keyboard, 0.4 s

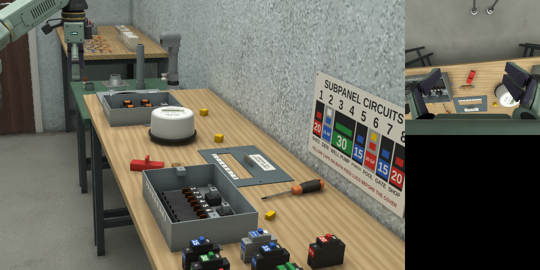R -342 351 1437, 0 100 0, -22 0 98, 120. Base. Camera 1473, 1 34 94, 100 -3 0

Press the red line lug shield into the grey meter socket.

B 7 53 0.5
